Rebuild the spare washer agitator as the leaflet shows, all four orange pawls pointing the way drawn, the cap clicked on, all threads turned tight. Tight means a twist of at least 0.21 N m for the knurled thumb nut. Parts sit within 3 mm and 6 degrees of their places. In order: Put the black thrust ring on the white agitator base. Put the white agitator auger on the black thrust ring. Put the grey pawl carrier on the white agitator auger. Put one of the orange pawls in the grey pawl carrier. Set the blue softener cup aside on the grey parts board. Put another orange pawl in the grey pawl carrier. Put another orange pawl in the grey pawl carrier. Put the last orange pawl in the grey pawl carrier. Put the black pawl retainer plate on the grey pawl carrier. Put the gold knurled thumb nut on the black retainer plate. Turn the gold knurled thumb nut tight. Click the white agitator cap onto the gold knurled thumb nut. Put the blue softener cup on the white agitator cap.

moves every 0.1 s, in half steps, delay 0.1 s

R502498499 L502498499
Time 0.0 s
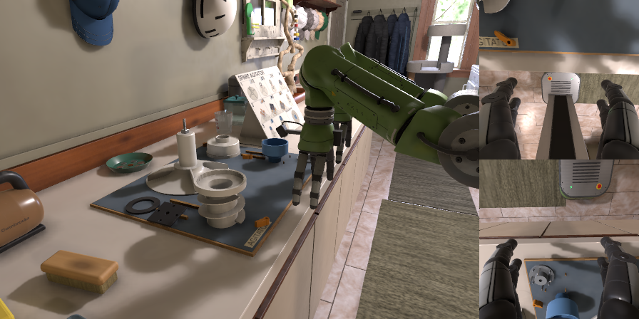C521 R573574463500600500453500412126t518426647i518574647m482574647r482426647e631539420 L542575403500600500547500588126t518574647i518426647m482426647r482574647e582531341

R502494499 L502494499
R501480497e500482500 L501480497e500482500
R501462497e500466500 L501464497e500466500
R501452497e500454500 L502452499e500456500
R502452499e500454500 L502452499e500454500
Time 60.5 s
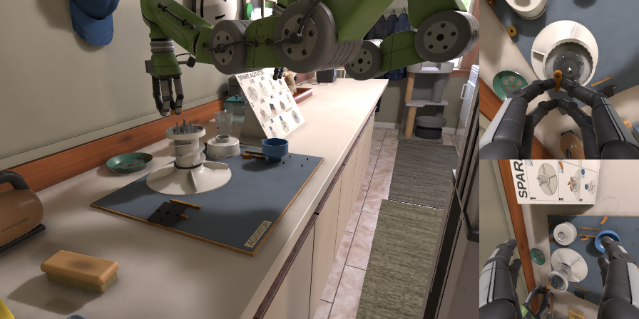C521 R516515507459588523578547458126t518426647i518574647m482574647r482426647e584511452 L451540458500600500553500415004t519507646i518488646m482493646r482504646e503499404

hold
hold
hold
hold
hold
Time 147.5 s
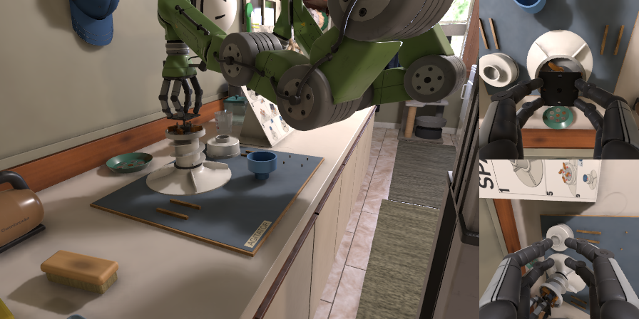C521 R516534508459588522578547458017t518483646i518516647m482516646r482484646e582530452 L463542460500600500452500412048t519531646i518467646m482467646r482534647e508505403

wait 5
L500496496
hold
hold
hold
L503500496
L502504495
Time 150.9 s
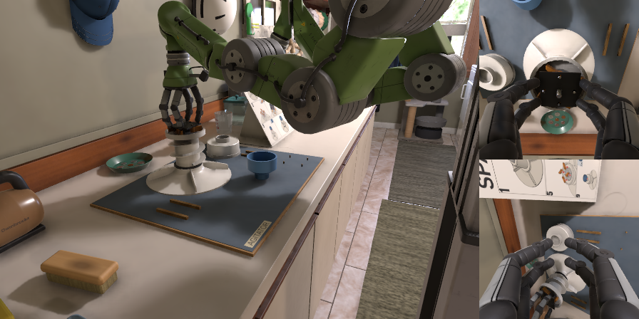C521 R516534508459588522578547458017t518483646i518516647m482516646r482484646e582530452 L463548459500600500452500412064t519540646i518460646m482460646r482540647e509508401

L501490497i500501500m500501500r500499500
L501474497
L501466497
L503468496
L503478496
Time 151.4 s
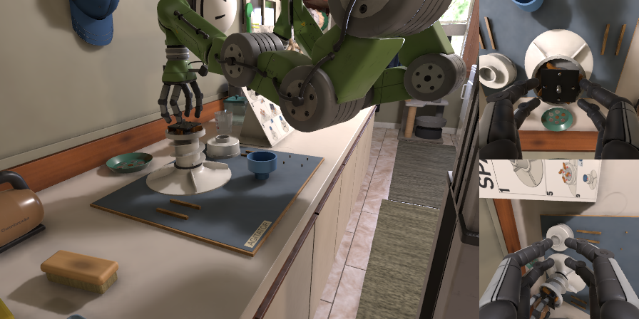C521 R516534508459588522578547458017t518483646i518516647m482516646r482484646e582530452 L463543459500600500452500412062t519539646i518461646m482460646r482540647e509503401

L501488497
hold
hold
R480508497492512498500t500498500i500503500m500503500r500497500e477506517 L497498474503514505500
R456522499482526496500e454512532 L493496449506528511500e507510480
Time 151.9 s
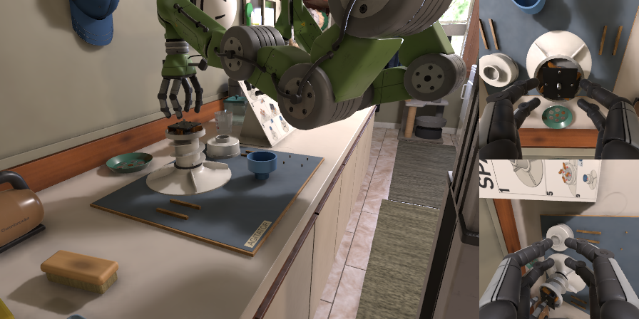C521 R516534508459589522578546457017t518483646i518517647m482516646r482484646e580530453 L462541459499600500451500413062t519539646i518461646m482461646r482539647e509503400

R433532498478536496500t500498500i500502500e467508522 L489496424508536514500e527530436
R419538498477542494500 L485494408510542519500
R411544496477548492500e461488516 L483490398509546525500e538552418
R408548497477550492500e468484508 L484490395506548528500e534562425
R408548497477552492500 L484488395504550532500
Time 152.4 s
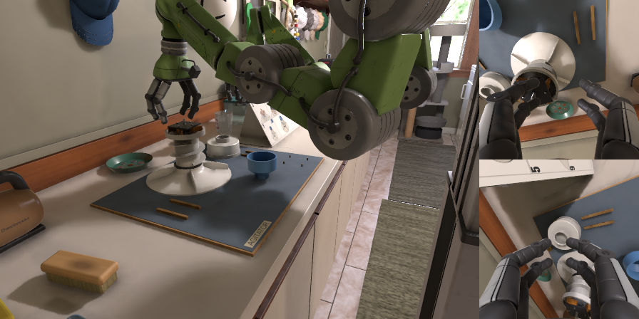C521 R496546508472595515557529423022t518481646i518519647m482519646r482481646e565526460 L458539438483598512423494437062t519539646i518461646m482461646r482539647e519516380

R407548500476556490500 L485488397498550535500
R408550502481556490500 L484486399492550532500
R408554502483554489500 L482488399486550528500
R411554500485552490500 L482488399482550526500
R418554499488550491500 L483488398480548522500
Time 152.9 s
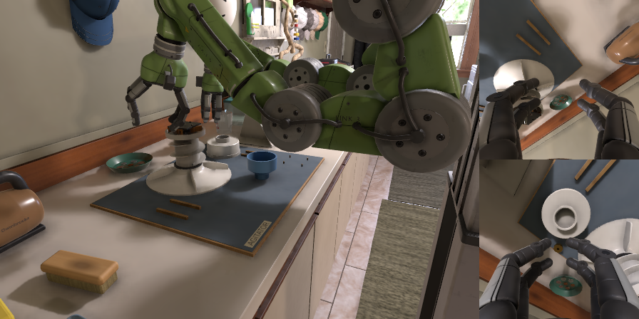C521 R471560508490599505514507401022t518481646i518519647m482519646r482481646e540519469 L453535411463591521408468479062t519539646i518461646m482461646r482539647e527528364

R434552499491546491500 L484490399479546520500
R452548499493540492500 L485490404478544519500
R475540500495526496500 L488492415479542516500
R494530501498514501500 L490494431481538510500
R503518501501506502500 L493498449483534507500
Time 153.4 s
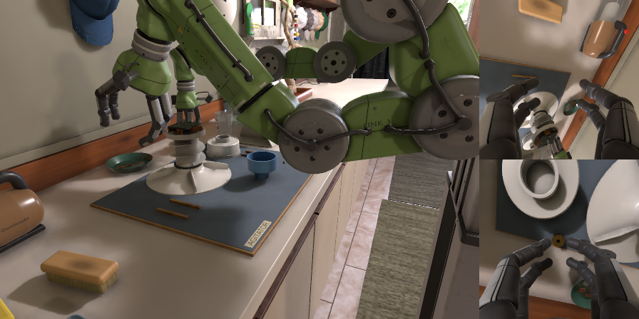C521 R458573508501600499480500402022t518481646i518519647m482519646r482481646e527512473 L448533386457588522415453524062t519539646i518461646m482461646r482539647e530530356

R504508500 L496498468486528503500
R502502499 L499498480490516503500
L500498491
hold
L502500499500500500500
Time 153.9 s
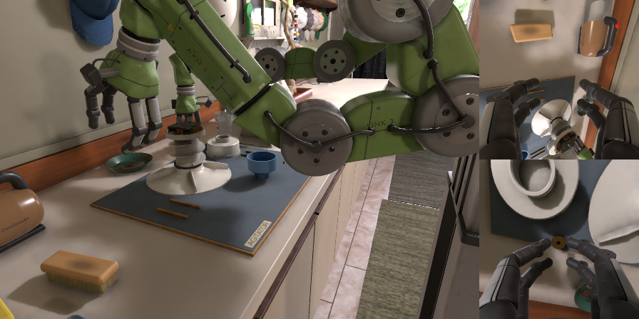C521 R458575508500600500478500402022t518481646i518519647m482519646r482481646e527513473 L447533380459588522422453542062t519539646i518461646m482461646r482539647e529530355

Re496528502 Le477516503
L504498498
hold
hold
hold
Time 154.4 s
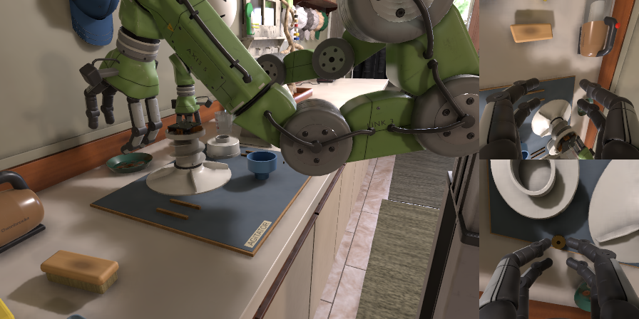C521 R458575508500600500479500402022t518481646i518519647m482519646r482481646e527517473 L447533380459588522422453542062t519539646i518461646m482461646r482539647e529530355

hold
R504498500 L503500501
R506498499 L504500503
Le478516505
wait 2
R503504501
R503510501
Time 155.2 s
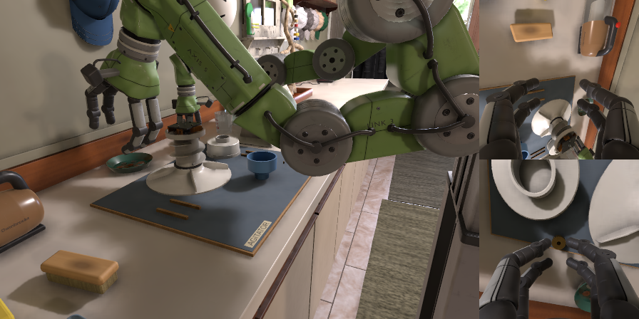C521 R458575508500600500479500402022t518481646i518519647m482519646r482481646e527518473 L447533380459588522422453542062t519539646i518461646m482461646r482539647e529530355

R504518500500502500500
R504526500
R504532498
R504534498e498500501 Le480518504
R504526498
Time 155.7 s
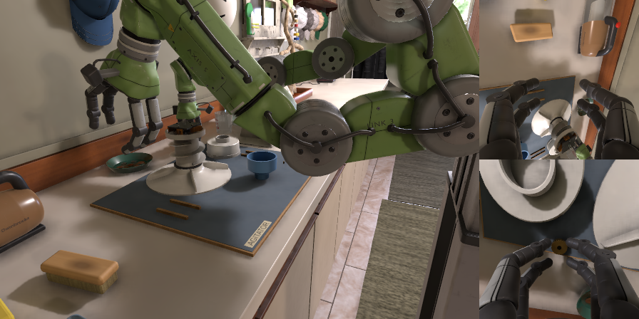C521 R458582508500600500478500403022t518481646i518519647m482519646r482481646e527519473 L447533380459588522422453542062t519539646i518461646m482461646r482539647e527532356

R502518499
R502508499
R504504500
hold
hold
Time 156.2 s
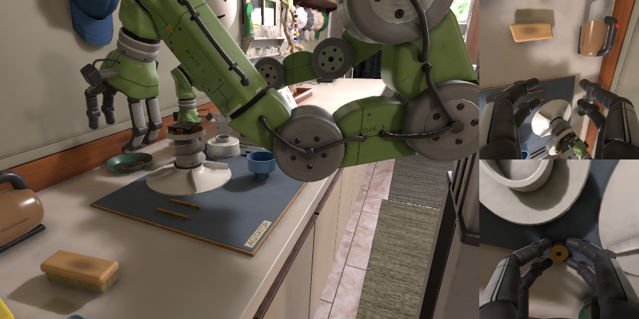C521 R458586508500600500478500403022t518481646i518519647m482519646r482481646e527519473 L447533380459588522422453542062t519539646i518461646m482461646r482539647e527532356

R504498498
hold
Rt500502500i500497500m500498500r500502500
Rt500505500i500495500m500495500r500504500
Ri500494500
Rt500505500i500495500m500495500r500504500
Rm500496500r500504500
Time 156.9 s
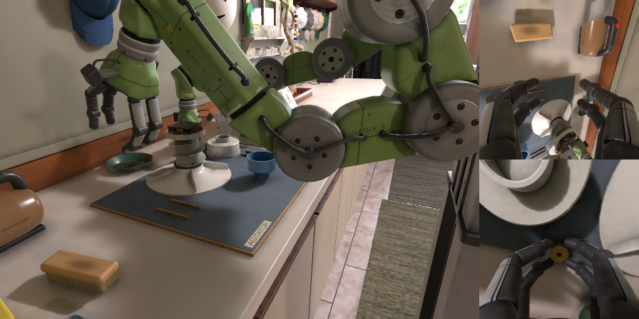C521 R458586508500600500478500403012t518486646i518514647m482515646r482484646e527519473 L447533380459588522422453542062t519539646i518461646m482461646r482539647e527532356

Rt500506498i500490496m500491497r500509497
Rt500513494i500480490m500481491r500519491
Rt500506497i500490496m500490496r500509496
Rt500503499i500495498m500494498r500506498
Ri500496499m500496499
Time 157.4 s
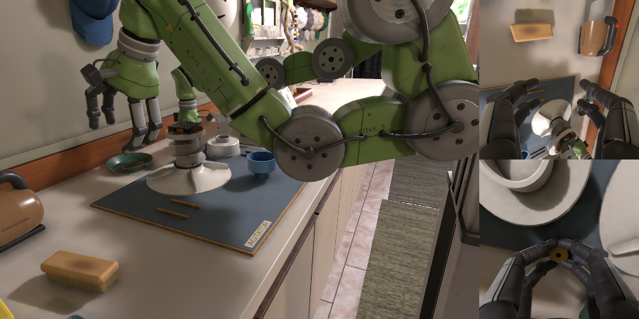C521 R458586508500600500478500403000t519492645i518507644m482509645r482489645e527520473 L447533380459588522422453542062t519539646i518461646m482461646r482539647e527532356

Rt500502499 L504498498
R504496498t500501500i500497499m500497499r500505499
R504488498i500498499r500504499e499488503 L502490499e498490501
R504472498m500498499r500503499e499478503 L502474499e496474502
R504458500t499500500i500499500m500499500r500502499e499470503 L504460498e495464503
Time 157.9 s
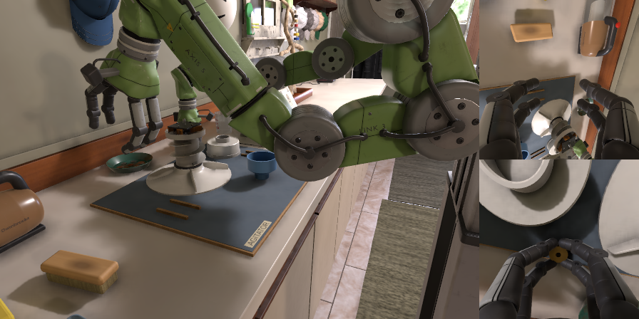C521 R458585508500600500478500403001t519491645i518507645m482509645r482489646e527518473 L447532380459588522422453542062t519539646i518461646m482461646r482539647e527530356

R504462500i500499500e499468503 L504462498e495466503
R504470498e499468503 L504470500e496472502
R504472498e498468501 L503474501e496474502
R504470498e498468501 L502472499e496472502
R504470498i500499499m500499499r500501499e499468503 L502470499e496472502
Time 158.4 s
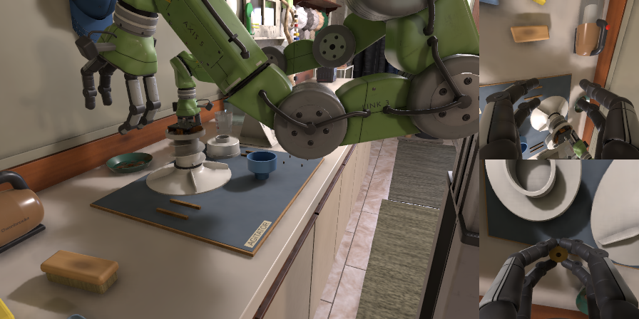C521 R458576508500600500478500403002t518490646i518508645m482510646r482489646e527510473 L447523380459588522422453542062t519539646i518461646m482461646r482539647e526521356

R504470498e499468503 L504470498e496472502
R504472498t500499500i500500499r500501500e499468503 L504472498e496474502
R504472498e499468503 L504472498e496474502
R504472498t500502499i500497499m500497499r500504499e499468503 L503472501e496474502
R504476498t500504498i500494498m500494497r500508497e499468503 L503478501e498478501
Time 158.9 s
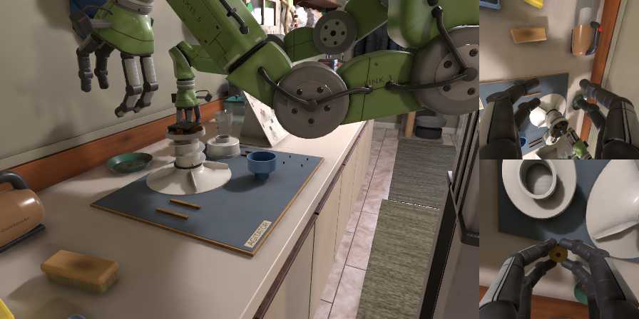C521 R458569508500600500478500403003t519489646i518508645m482510645r482488646e527503473 L447515380459588522422453542062t519539646i518461646m482461646r482539647e526514356

Rt500505498i500492497m500492497r500509496e499476503 Le500488500
Ri500493497m500493497
Rr500507497
Ri500494498
Rm500495498
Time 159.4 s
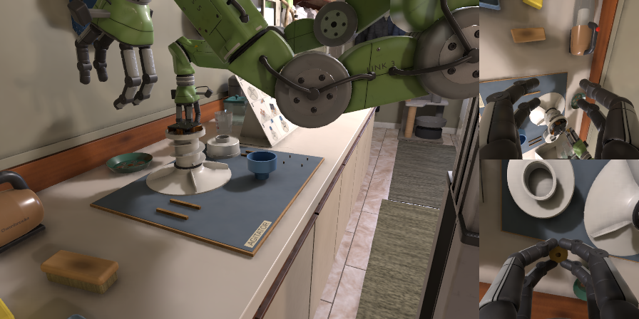C521 R458567508500600500478500403000t519491645i518507645m482509645r482490645e527500473 L447514380459588522422453542062t519539646i518461646m482461646r482539647e527513356

R504494495500488500500t500503499i500495498r500506498
R505490484500464500500
R505484472500444500500t500502499i500496498m500496499r500505498
R506478465500432500500m500497499r500504498
R508470459500424500500t499501499i500497499
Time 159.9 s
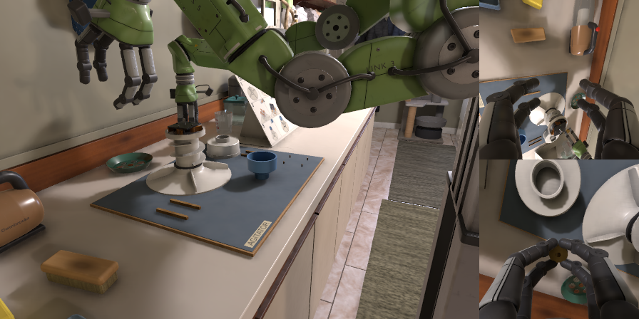C521 R458565504500600500508500400001t519491645i518508645m482509645r482489645e529503470 L447513380459588522422453542062t519539646i518461646m482461646r482539647e527513356

R507464453500418500500m500498499r500503499
R507460451500414500500t499502499i500496498m500496498r500505498
R507456451499408498500t500504498i500493497m500494497r500507497
R507456451499404498500t500505498i500492496m500492496r500509496
R507456451499402498500t500506498i500491497m500491497r500510496
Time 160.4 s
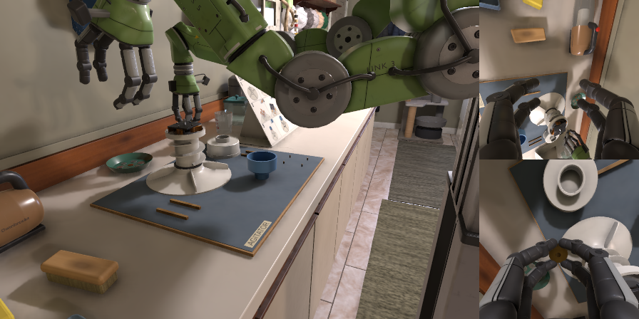C521 R460554492499600500577501436001t519491645i518507645m482509645r482489645e532502463 L447513380459588522422453542062t519539646i518461646m482461646r482539647e527513356

R507458449499400498500t500507497i500490495m500490496r500511495
R507456451499398498500
R507458451499398498500t499505498i500492496m500493497r500509496
R507460449499398498500t499504499i500494498m500494498r500508497
R506462447500400500500t499503499m500495498r500507498
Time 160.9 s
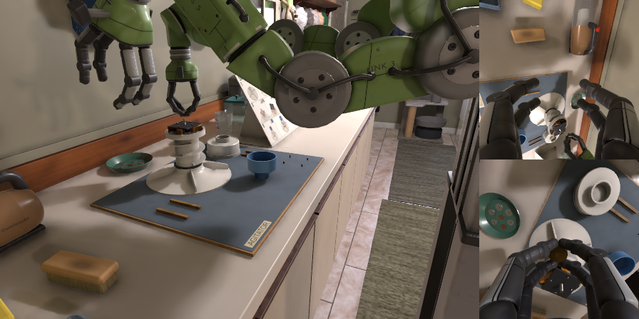C521 R461544478500600500597500525000t519492645i518506644m482508645r482490645e534495456 L447513380459588522422453542062t519539646i518461646m482461646r482539647e527513356

R507468446500404500500i500495498m500496498r500506498
R509476450499406498500t500501499i500497498m500497498r500505498e504482478
R507484453499410498500i500498499m500499499r500503499e501494481
R505490459497416499500t499500500i500499500m500499500r500502499e502496483
R506498465499422498500t499501499i500497499m500497499r500504498e503498485
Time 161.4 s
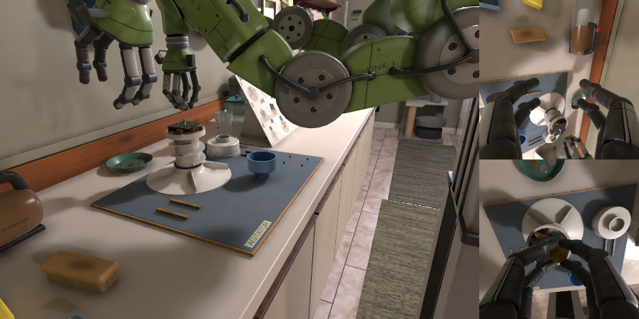C521 R462537465500600500543500590001t519491645i518507645m482509645r482489645e536491450 L447513380459588522422453542062t519539646i518461646m482461646r482539647e527512356

R506502474500430500500t499503499i500494498m500494498r500507497e502504487
R505504484500440500500
R504502491498456501500t500504499i500494497m500494497
R503500494m500495498
R503502496t500502499i500496498m500496498r500505498
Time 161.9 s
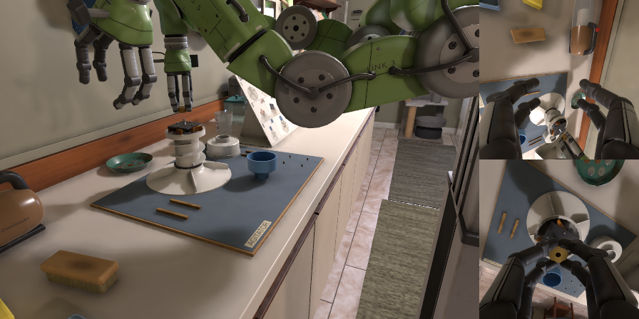C521 R462538459500600500491500600000t519491645i518507645m482508645r482489645e537491447 L447513380459588522422453542062t519539646i518461646m482461646r482539647e527512356

R502504499500500500500i500497499m500498499r500504498
R503506501t499501499i500498499r500503499
R504506500m500498499
R504506500i500496499m500497499r500505499
R504504500500500500500t500504499i500494498m500494498r500507498
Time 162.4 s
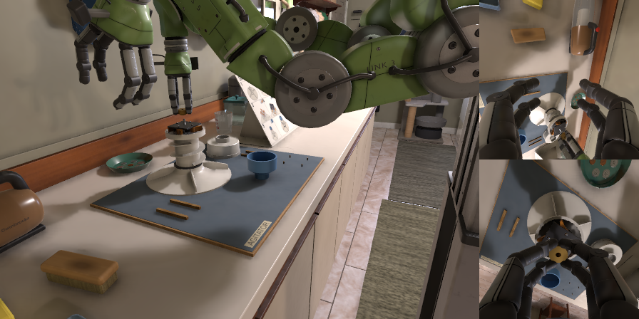C521 R462540459500600500490500600001t519491645i518507645m482509645r482489645e537492447 L447513380459588522422453542062t519539646i518461646m482461646r482539647e527513356

R504504500t500505498i500493497m500493497r500508496
R503502501t500504498
R503502501t500502499i500496498m500496498r500505498
Rt499501500i500497499m500497499r500504499
R504500500
